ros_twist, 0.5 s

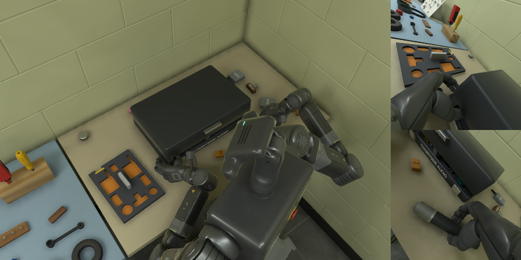R 158 -463 25, -17 6 -98, 98 6 -17, 33, tips 15 22 124, 24 70 126, 6 70 125, -10 43 56, -22 42 51. L 403 -87 45, 67 -58 -46, -58 -80 16, 49, tips 15 -15 125, 24 -78 125, 6 -79 125, -10 -40 66, -21 -39 59. Base. Camera -101 427 1268, 33 -46 -82, -81 -59 0

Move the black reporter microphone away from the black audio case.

right_twist: {linear: {x: 0.000, y: 0.001, z: 0.078}, angular: {x: 0.00, y: 0.00, z: 0.00}}
right_gripper: {position: 0.046}
right_thumb: {thumb_x: 0.000, thumb_y: -0.013, thumb_z: 0.000}
right_index: {index_x: -0.001, index_y: 0.011, index_z: 0.000}
right_middle: {middle_x: 0.000, middle_y: 0.012, middle_z: 0.000}
right_ring: {ring_x: 0.000, ring_y: -0.004, ring_z: 0.014}
right_little: {little_x: 0.002, little_y: -0.006, little_z: 0.016}
left_twist: {linear: {x: 0.000, y: 0.000, z: 0.000}, angular: {x: 0.00, y: 0.00, z: 0.00}}
left_gripper: {position: 0.048}
left_thumb: {thumb_x: 0.000, thumb_y: 0.000, thumb_z: 0.000}
left_index: {index_x: 0.000, index_y: 0.000, index_z: 0.000}
left_middle: {middle_x: 0.000, middle_y: 0.000, middle_z: 0.000}
left_ring: {ring_x: 0.000, ring_y: 0.000, ring_z: 0.000}
left_little: {little_x: 0.000, little_y: 0.000, little_z: 0.000}
cmd_vel: {linear: {x: 0.000, y: 0.000}, angular: {z: 0.000}}
